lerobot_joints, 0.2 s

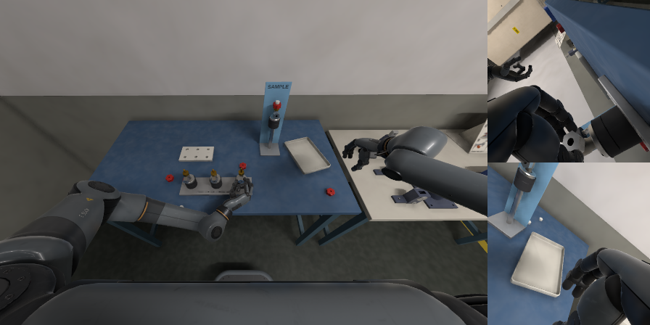R joints -19 94 -2 124 55 -41 47, 501 -401 223, 0 1 -100, 100 0 0, 43, tips 16 17 123, 26 77 124, 6 76 124, -13 40 67. L joints 48 39 -111 86 -79 -67 63, 492 12 90, 100 1 1, -1 99 -10, 21, tips 17 -28 123, 25 -67 124, 6 -65 124, -13 -40 65. Torso joints 799. Base. Head 0 52. Camera 125 -1 696, 62 0 -79, 0 -100 0
{"right_j1.pos": -18.9, "right_j2.pos": 93.8, "right_j3.pos": -1.8, "right_j4.pos": 124.4, "right_j5.pos": 54.9, "right_j6.pos": -41.4, "right_j7.pos": 46.8, "right_grip.pos": 44, "right_thumb_x.pos": 16.5, "right_thumb_y.pos": 17.3, "right_thumb_z.pos": 123.4, "right_index_x.pos": 26.3, "right_index_y.pos": 76.6, "right_index_z.pos": 124.3, "right_middle_x.pos": 5.6, "right_middle_y.pos": 76.2, "right_middle_z.pos": 124.4, "right_ring_x.pos": -13.1, "right_ring_y.pos": 40.1, "right_ring_z.pos": 66.7, "left_j1.pos": 47.8, "left_j2.pos": 39.3, "left_j3.pos": -110.5, "left_j4.pos": 86.0, "left_j5.pos": -79.2, "left_j6.pos": -67.3, "left_j7.pos": 63.2, "left_grip.pos": 22, "left_thumb_x.pos": 17.1, "left_thumb_y.pos": -28.0, "left_thumb_z.pos": 123.0, "left_index_x.pos": 25.3, "left_index_y.pos": -66.7, "left_index_z.pos": 124.4, "left_middle_x.pos": 5.6, "left_middle_y.pos": -64.8, "left_middle_z.pos": 124.3, "left_ring_x.pos": -13.1, "left_ring_y.pos": -40.2, "left_ring_z.pos": 64.6, "t1.pos": 798.5, "forward.pos": 0.0, "left.pos": 0.0, "turn_left.pos": 0.0, "pan.pos": 0.0, "tilt.pos": 51.9}

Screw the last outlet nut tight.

{"right_j1.pos": -18.9, "right_j2.pos": 93.9, "right_j3.pos": -1.9, "right_j4.pos": 124.3, "right_j5.pos": 55.1, "right_j6.pos": -41.3, "right_j7.pos": 46.7, "right_grip.pos": 45, "right_thumb_x.pos": 16.8, "right_thumb_y.pos": 16.7, "right_thumb_z.pos": 123.6, "right_index_x.pos": 26.2, "right_index_y.pos": 76.6, "right_index_z.pos": 124.2, "right_middle_x.pos": 5.6, "right_middle_y.pos": 76.3, "right_middle_z.pos": 124.4, "right_ring_x.pos": -13.2, "right_ring_y.pos": 40.1, "right_ring_z.pos": 66.2, "left_j1.pos": 52.0, "left_j2.pos": 42.6, "left_j3.pos": -112.2, "left_j4.pos": 96.1, "left_j5.pos": -62.7, "left_j6.pos": -57.9, "left_j7.pos": 31.2, "left_grip.pos": 6, "left_thumb_x.pos": 17.1, "left_thumb_y.pos": -35.0, "left_thumb_z.pos": 122.0, "left_index_x.pos": 25.3, "left_index_y.pos": -62.4, "left_index_z.pos": 123.7, "left_middle_x.pos": 5.6, "left_middle_y.pos": -60.8, "left_middle_z.pos": 123.3, "left_ring_x.pos": -13.1, "left_ring_y.pos": -40.2, "left_ring_z.pos": 61.6, "t1.pos": 798.1, "forward.pos": 0.0, "left.pos": 0.1, "turn_left.pos": 0.0, "pan.pos": 0.0, "tilt.pos": 51.9}
